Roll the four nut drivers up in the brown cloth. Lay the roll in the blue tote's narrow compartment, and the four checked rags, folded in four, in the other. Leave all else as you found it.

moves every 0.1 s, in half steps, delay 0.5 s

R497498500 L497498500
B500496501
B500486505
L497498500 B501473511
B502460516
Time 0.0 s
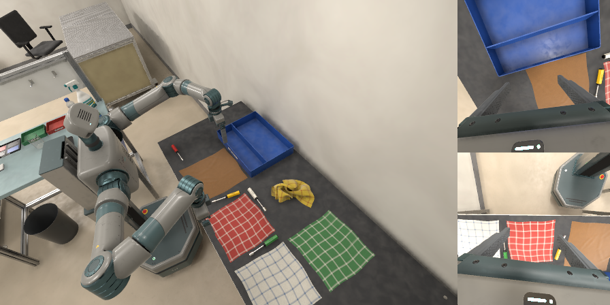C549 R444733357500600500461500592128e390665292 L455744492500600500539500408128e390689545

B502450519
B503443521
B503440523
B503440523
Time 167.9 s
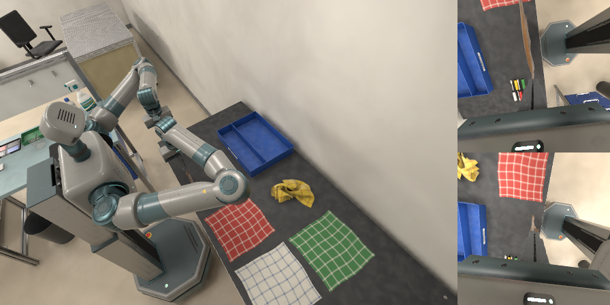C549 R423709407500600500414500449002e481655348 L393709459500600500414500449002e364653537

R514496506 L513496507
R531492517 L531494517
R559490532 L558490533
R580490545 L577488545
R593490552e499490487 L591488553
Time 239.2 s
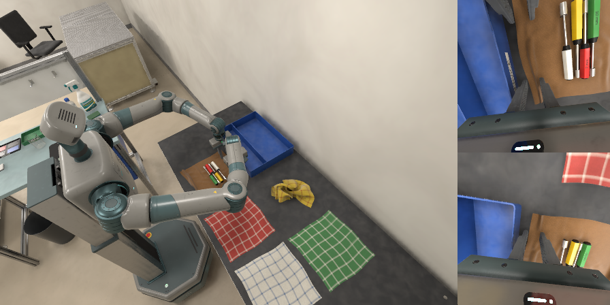C549 R476784450500600500414500449032e476703366 L455785483500600500414500449032e382699524

L499504499
R499504499500500500495 L499504499500500500494
R496504499 L496504499
R494504497500500500493 L494502497500500500494
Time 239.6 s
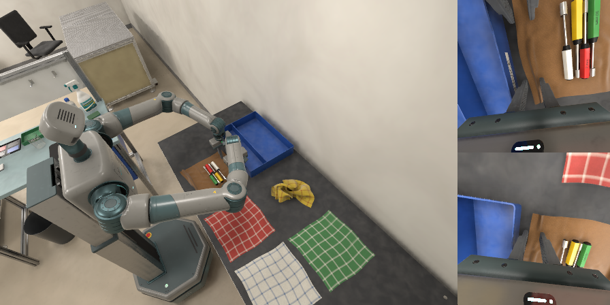C549 R476785450500600500414500449032e476703366 L455785483500600500414500449032e382699524

R494502497 L494504497
R494502497501500499494 L494504497501500499496
R493504496 L493504496
R493504496500500500496 L493504496501500499495
R492504494 L490504496
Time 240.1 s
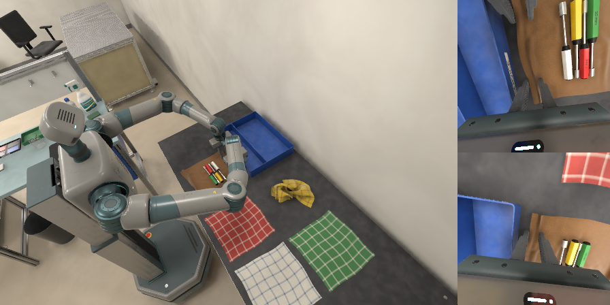C549 R475785450499600500414499449024e476703366 L455785483500600500414499449022e382699524

R492504494500502500496 L492504497500498500496
R490504493 L490504496
R492504494500500500497 L490504496500500500497
R490504493 L489504494
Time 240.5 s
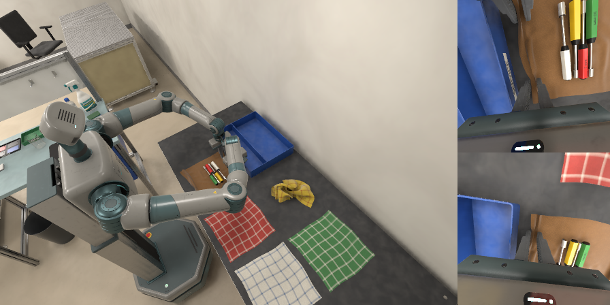C549 R474785449500600500414500449013e476703366 L454785483500600500414500450013e382699524

R492504494 L490504496
R490504493 L490504496
R490504493 L489504494
hold
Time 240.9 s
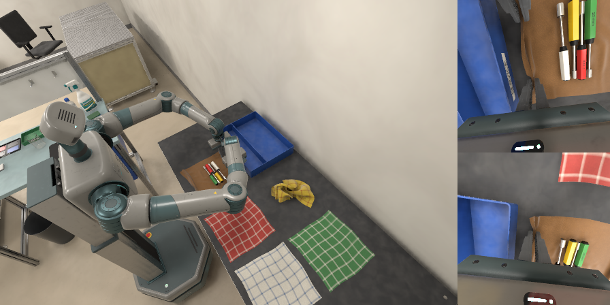C549 R474785449500600500414500449002e476703365 L453785482500600500414500449002e381699524

R493504496 L492504497499500501500
hold
hold
L494504497
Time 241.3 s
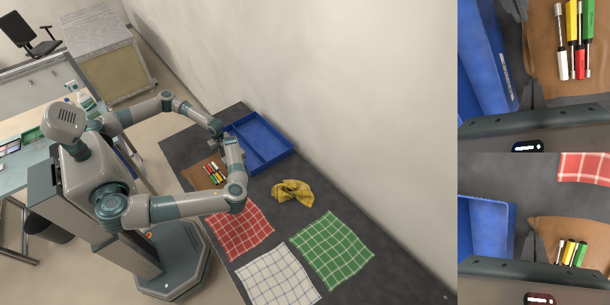C549 R473785449500600500414500449002e476703364 L452785482501600500414501449002e381699525

hold
hold
R493498496 L494500497
R493492496 L492494497
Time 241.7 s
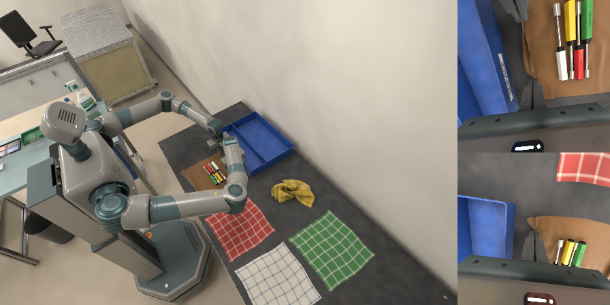C549 R473785448500600500414500449002e476703364 L452785482501600500414500449002e380700525

R492484494 L490484496
R493472496 L490474496
R489464494501500496500 L487464493503500497500
R486460491506500492500 L483460491506500492500
R480462488509500486500 L480460488509500486500
R478462486510500482500 L479462487509500483500
R473466484510500482500 L475466486510500482500
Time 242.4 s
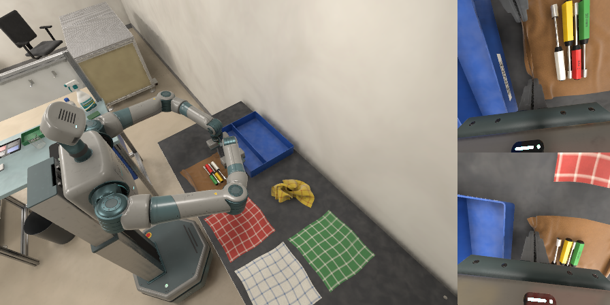C549 R472783448500600500414500449002e476702364 L451783481500600500414500449003e380699526

R470470484512500480500 L472472486512500480500
R469476483512500480500 L469476483512500480500
R466478483512500480500 L469478483512500480500
R465482478510500482500 L468482481510500482500
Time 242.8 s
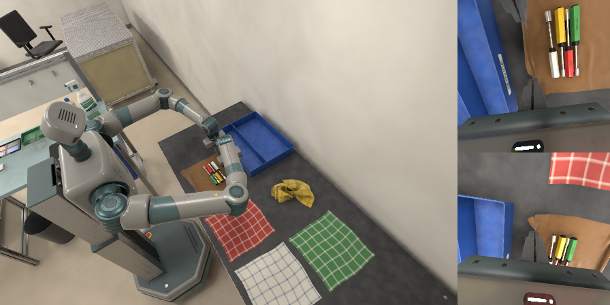C549 R469776446507600504414508449002e478699360 L448776479507600504414508449003e377695529

R465486478510500482500 L468486481510500482500
R465492478509500483500 L468494481510500485500
R466496483509500483500 L469496483510500485500
R469500483509500486500 L472500483509500486500e499510499
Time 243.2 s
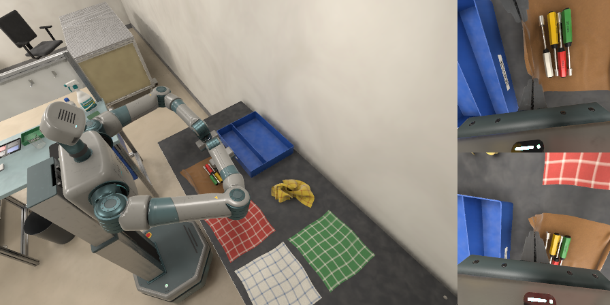C549 R464772443519598511416522450002e479698356 L444772477519598511416522450003e374694531

R470502484509500486500e496512501 L473502484509500486500e500510497
R472502483509500486500e496512501 L473502484509500486500
R470504484507500485500 L473502484509500486500
R470506484506500486500 L475504486509500486500
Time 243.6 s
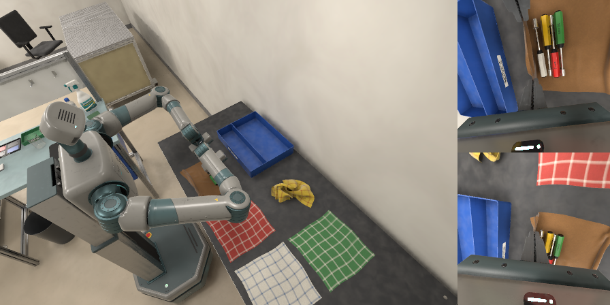C549 R458770440529594517419533452002e479700354 L438770474529594517419533452003e372696532

R472506486507500487500 L476504487507500487500
R478504486506500489500 L479506487507500487500
R479506487506500489500 L480506488506500489500
R479508487506500489500 L483508488507500490500
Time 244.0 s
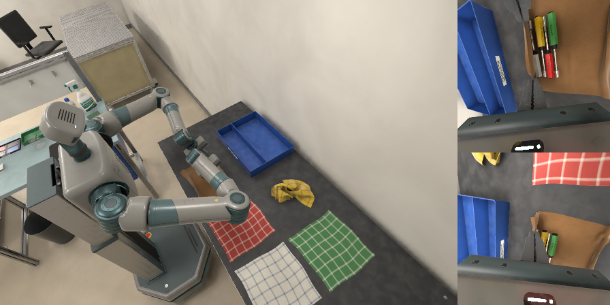C549 R454771437537590522422543454002e478702354 L434771471537591522422542454002e372698532

R480510488506500489500 L482510490507500490500
R480508488506500489500 L485510490507500490500
R482510490504500490500 L486510491506500489500
R483508491504500493500 L487508493
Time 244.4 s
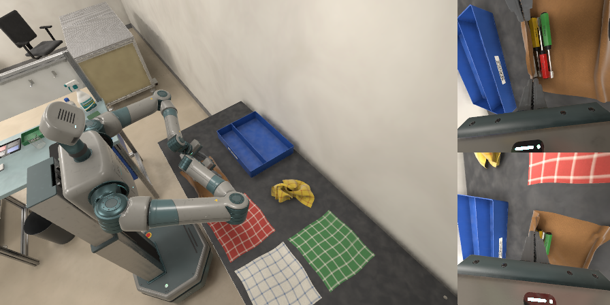C549 R450772435543587525426550456002e477706355 L431772469543586525426550456002e372702530

R487506493503500494500 L489506494503500494500
hold
R496500496501500499500 L494500497501500499500
L499498499
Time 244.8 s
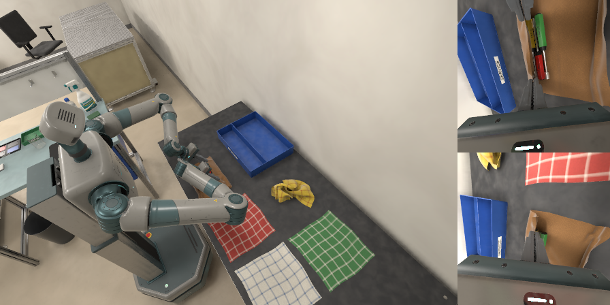C549 R447774433548583528429556458002e475710357 L428774467548583529429556458002e373706528

R499500499
hold
hold
hold
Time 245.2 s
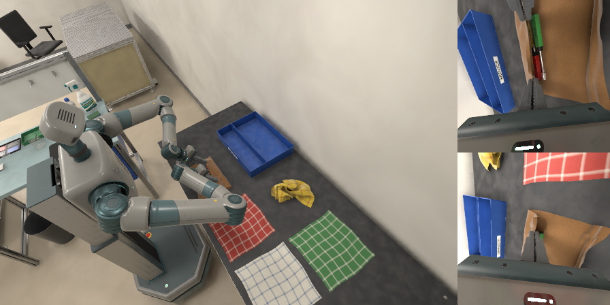C549 R445774432550581530430558458002e474712357 L427775467550581530430558459002e372708528

R493500496503500497500 L494500497501500496500
R489502494503500494500 L492504494503500494500
R485504490503500494500 L486506491503500494500
R483504491503500494500 L486506491503500494500
R485506490503500494500 L485506493
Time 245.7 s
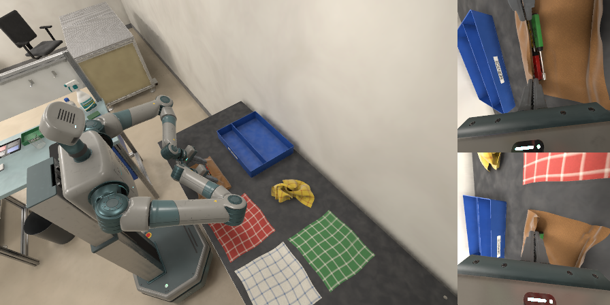C549 R445775432550581530430558459002e474712357 L427775467550581530430558459002e372708528

R485508490 L486506491504500496500
R486508491501500496500 L486506491
R487506493 L487506493503500497500
R487504493 L489506494
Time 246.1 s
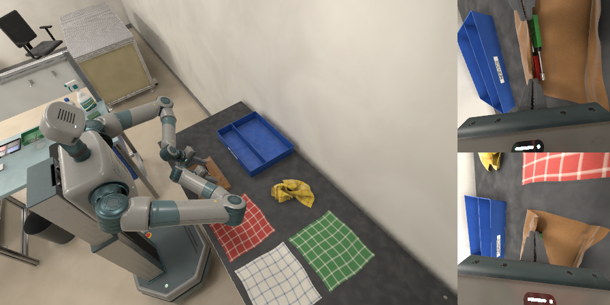C549 R444775431552579531432561459002e473715357 L426776466553579531432561460002e372711527

R487504493501500499500 L489506494500500497500
R487506493e497502506 L487506493
R489506494501500499500e497504506 L487504493
L492502494501500499500e504500496
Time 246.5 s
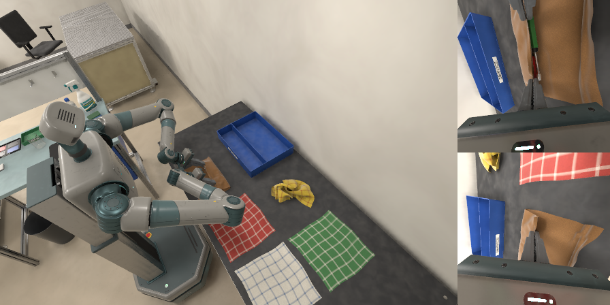C549 R441777430554578532433563460002e472718358 L423777465554578532433563461002e372714525

R494500497
hold
hold
hold
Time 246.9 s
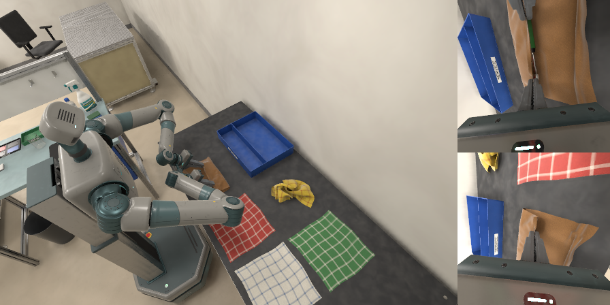C549 R439778429555577533434564461002e471719359 L422778464555577532434564461002e372716525

hold
hold
R499502499 L499500499
R499504499 L499504499
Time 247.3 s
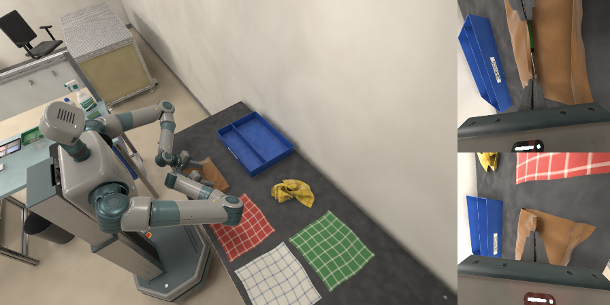C549 R439778429555577533434564461002e471719359 L421779463556577532434564461002e373715524

R499506499 L497506500
R499504499500500500510 L497506500500500500510
R499502499
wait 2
R499500499500500500508 L499498499500500500507
hold
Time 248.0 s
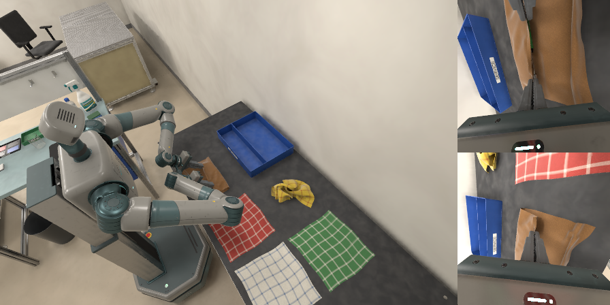C549 R439779428555577533434564461002e471719359 L421779463555577532434564461002e372716524

hold
hold
R499498499500500500503 L499498499500500500503
R496496499 L496496496
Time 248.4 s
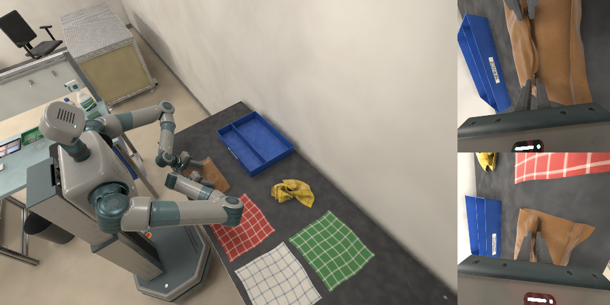C549 R439780428555577533434564461021e471720359 L421780463555577532434564461020e372716524

R490494496499500501500 L492494494499500501500
R485492493497500506500 L486492491497500506500
R480490488494500508505 L480490488496500510505
R478486486493500513500 L476488487493500513500
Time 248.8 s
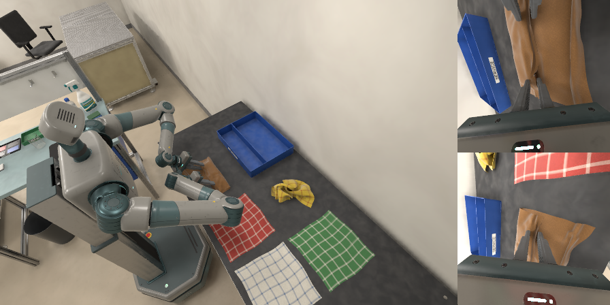C549 R439780428555577533434564461023e471720359 L421780463555577532434564461022e372716524

R476482484490500515503 L472484483491500517504
R473480484488500520500 L469480483487500521500
R473478484487500524503 L469478483487500524503
R475482486486500525500 L470480484486500525500
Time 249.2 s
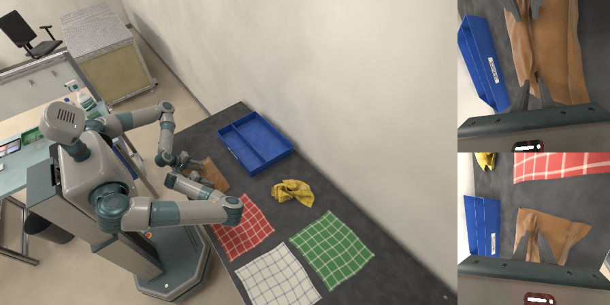C549 R437779427553579531432561460028e471720359 L419779462553579531432562460027e372716524

R475486486484500527500e517462497 L472484483486500525500
R472490486484500527500e517464497 L471490481484500527500
R472494486486502525505e514470495 L468496481484500527504
R470496484486502525500 L466498480484500527500
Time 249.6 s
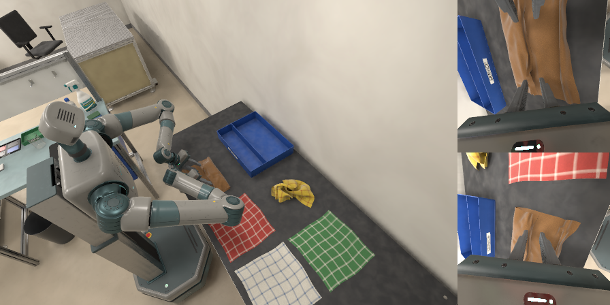C549 R432775424542587525425549455034e472717359 L414776459542587525425549456034e373713525

R469500483486500525500 L465498481486500525500
R471500481484500527500 L466500480486500525500
R471504481484500527500 L468504481486500525500
R472510483484500527500 L468510481484500527500
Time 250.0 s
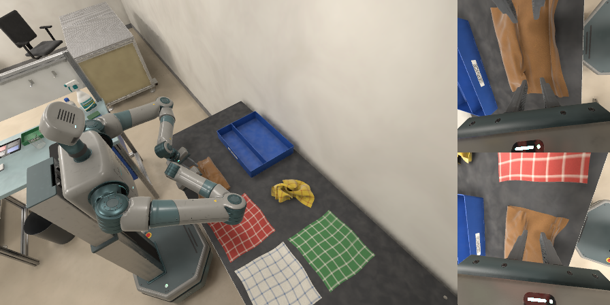C549 R429774422530594518419535452039e474712358 L410774457530594517419535452038e372710527

R472516483486500525500 L470516484486500525500
R476518487488500522500 L475518486488500522500
R482514490491500517500 L480516488491500517500
R489510494496500510500
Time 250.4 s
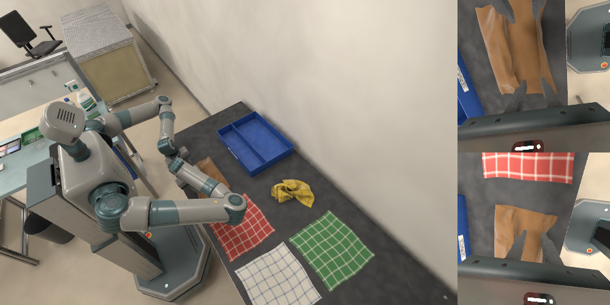C549 R424774420515598509415518450039e475711356 L404774453516598509415518450038e371708529

hold
L497500497499500501500
hold
hold
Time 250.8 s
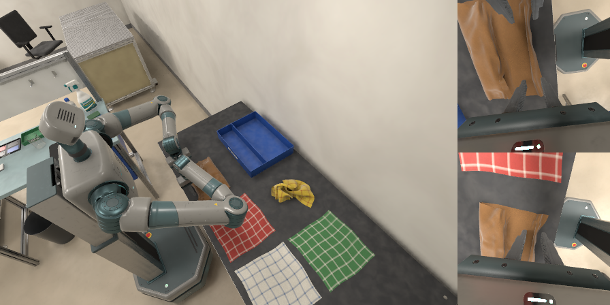C549 R420777417502600501414502449039e475712354 L400777451502600501414502449038e369709529

R496508496 L496508499
R493518496500500500497 L493518496500500500497
R492526494 L490526496
R492526494 L492526494
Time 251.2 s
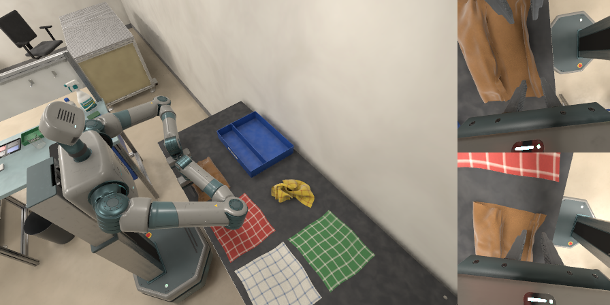C549 R419778417500600500414500449039e475713353 L399778451500600500414500449038e369710529

R494524497 L494524497
R494520497 L494520497
L497512497
R499504499
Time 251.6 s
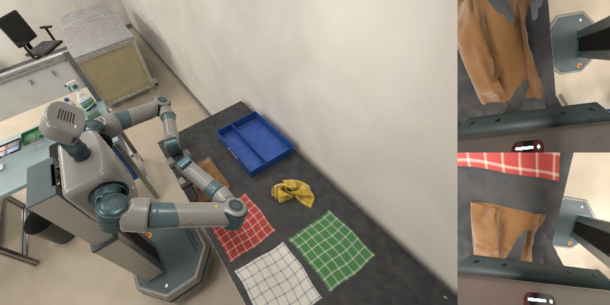C549 R419780416500600500414500449036e474714353 L398781450500600500414500449035e368711529

L499500499
hold
hold
R499500499
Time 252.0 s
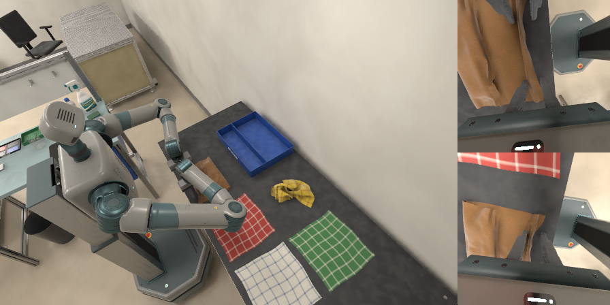C549 R418784416500600500414500449036e473717352 L398785450500600500414500449035e367714528

R499502499 L499502499
R499504499
R499504499
R499506499
R499504499 L499504499
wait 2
L499502499
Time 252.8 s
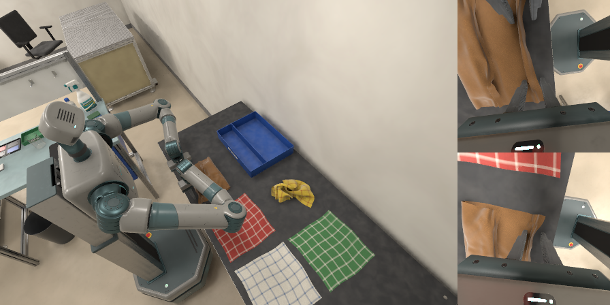C549 R418785416500600500414500449036e473717352 L398785450500600500414500449035e367714528

hold
R499502499499500501495 L500502500500500500496
R500502500 L501502501
R501502501499500501495 L503502503500500500493
R501502501 L503502503
R501504501500500500495 L503504503500500500496
R504502501 L506502503
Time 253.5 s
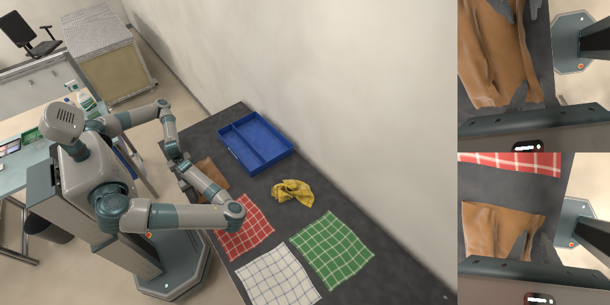C549 R418785416500600500414500449032e473717352 L398785450500600500414500449034e367714528

R506504503500500500496 L504502501500500500495
L506504503
R506502503500500500495 L506502503500500500496
R507502504 L507502504
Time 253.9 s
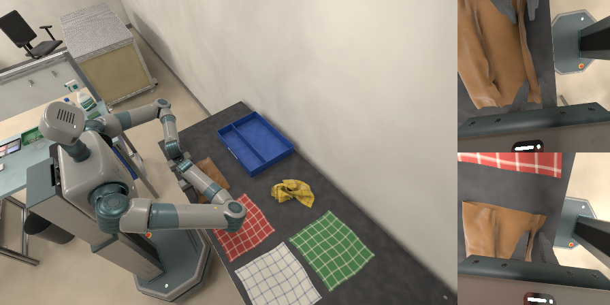C549 R419785416500600500414500449022e473717352 L399785450500600500414500449022e367714529

R506504503500500500497 L506504503500498500497
R507504504 L507504504
R506502503500500500497 L506502503500500500497
R507502504 L507502504
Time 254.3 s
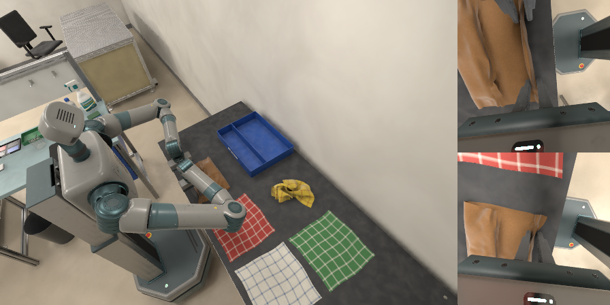C549 R419785417500600500414500449013e473716352 L399785451500600500414500449013e367714529

R506502503500500500495 L507502504500500500495
R508504503 L507504504
L507504504
L506502503
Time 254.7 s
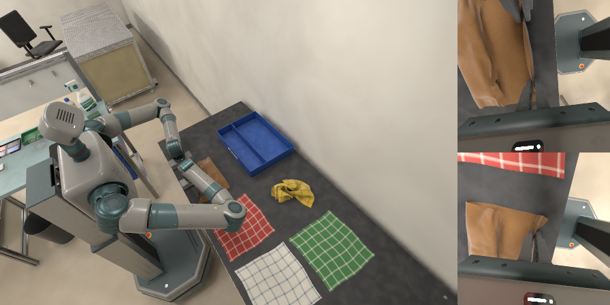C549 R420785418500600500414500449003e473716352 L400785451500600500414500449003e367713529

hold
hold
hold
hold
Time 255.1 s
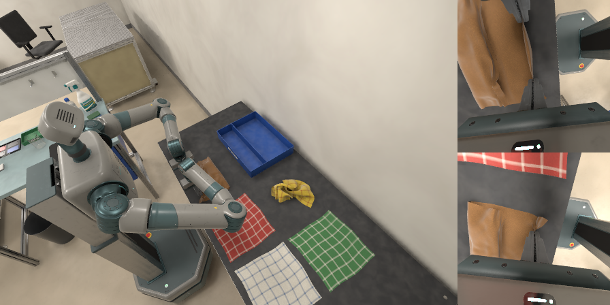C549 R421785418500600500414499449002e473716352 L401785451500600500414500449002e367713529

R503498500 L501498501
R504492501 L503492503
R506482503 L506482503
R506472503 L506472503
R510464507500500503500 L510466504499500501500
R515462510497500506500 L515464510497500506500
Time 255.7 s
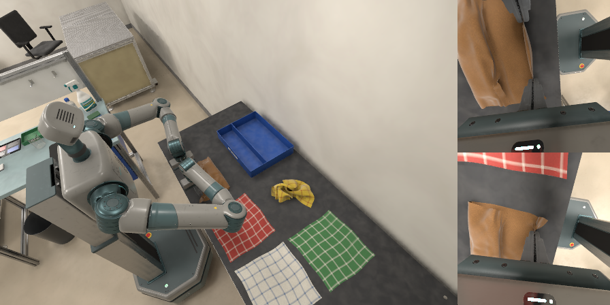C549 R421785418500600500414499449002e473716352 L401785452500600500414500449002e367713529

R524466513494500508500 L525466514496500510500
R530472516493500510500 L531470517494500511500
R532476519493500513500 L532476519493500513500
R532480519493500513500 L534480520493500513500
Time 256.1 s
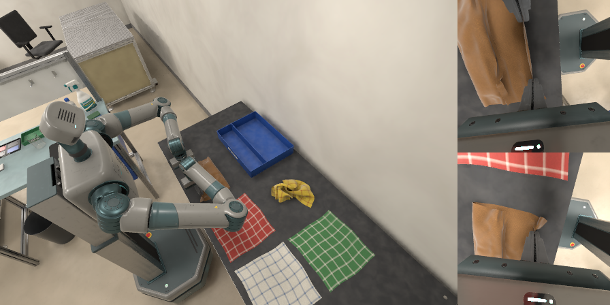C549 R422782419500600500414500449002e474713352 L402782452500600500414500449002e368711530

R534482520494500511500 L534482520493500513500
R534486520494500511500 L535486519494500511500
R535488519494500511500 L537488520493500510500
R534492517493500513500 L537492520493500513500
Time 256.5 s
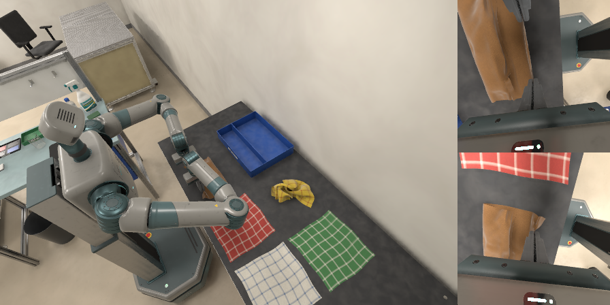C549 R427776421495600497414494449002e476709353 L407776455495600497414494449002e369706531

R532494519493500513500 L534494520493500513500
R531496517493500513500 L532496519493500513500
R528496514494500511500 L530496516494500511500
R527498513494500511500 L530498516494500511500
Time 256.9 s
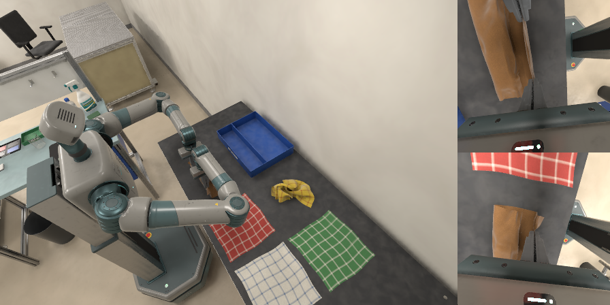C549 R433773425487599493415485450002e477706353 L413774459487599493415485450002e371703531

R525498514494500511500 L527498516494500511500
R527500516491500511500 L527498516493500513500
R527498516491500511500 L528498517493500513500
R525498514491500511500 L528500514494500511500
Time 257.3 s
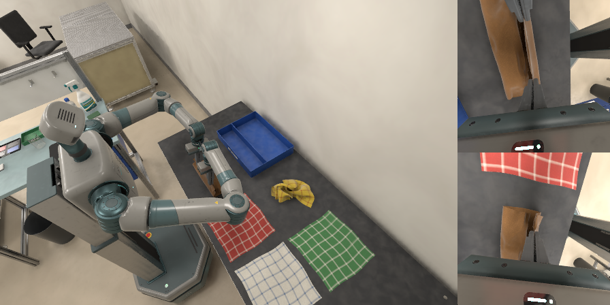C549 R438773428479597488416476451002e477705356 L419773462480597488416476451002e373702530

R524500513494500511500 L525500514494500508500
R521500510496500510500 L524500513494500508500
R518502510496500507500 L521500513496500507500
R518502510496500507500 L520502512496500507500
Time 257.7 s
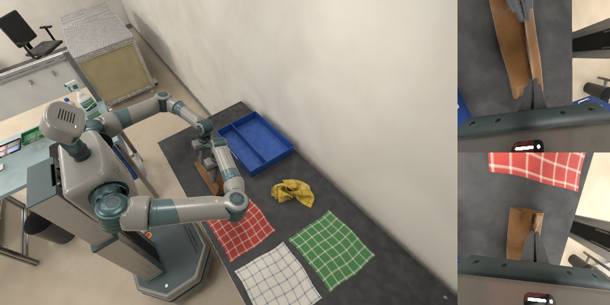C549 R443773431473595484418468452002e476705359 L424773465473595484418468452002e376702527

R518504510496500507500 L518504510496500507500
R518504510497500506500 L518506510496500507500
R517506509497500506500 L520506512499500507500
R517506509497500506500 L518506510499500507500
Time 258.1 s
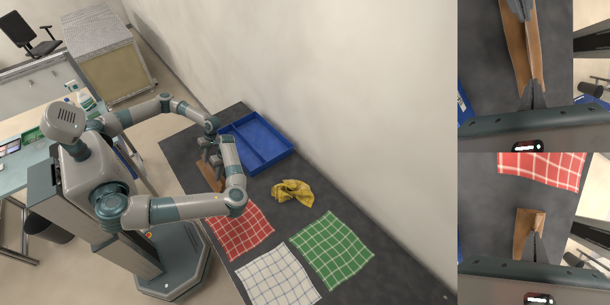C549 R448773434466592480421461453002e476705363 L429773468467592480420461453002e379702525

R513506507497500506500 L514504509
R511504506497500503500 L511504506497500503500
L504502504499500501500
L501500501
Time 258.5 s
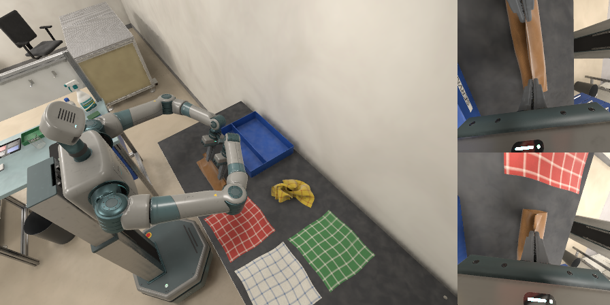C549 R451774436462590478423457454002e475705366 L432774470463590477422456454002e382703522

hold
hold
R504500501499500501500 L501500501500500503500
R507502504497500506500 L507502504499500504500
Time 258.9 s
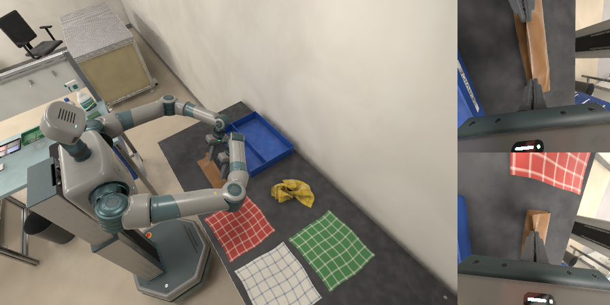C549 R454775437460588476424453455002e474706369 L435775472460589476424454455002e384704520

R511504506 L508504506497500506500
R511506506497500506500 L510506504497500506500
R511506506496500504500 L508506506497500506500
R510506504496500504500 L508506506
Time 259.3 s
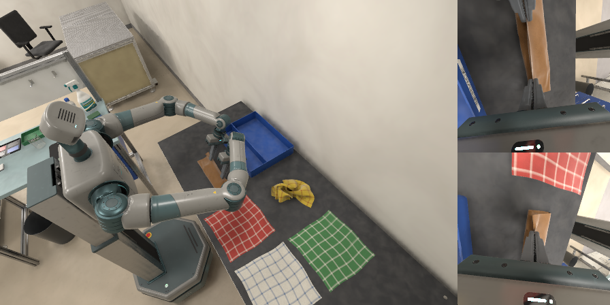C549 R454775437460588476424453455002e474706369 L436775472460588476424453455002e384704520

R508506506 L507506504497500503500
R507508504497500503500 L507506504497500503500
R506508503 L506506503499500504500
R507508501499500504500 L506506503
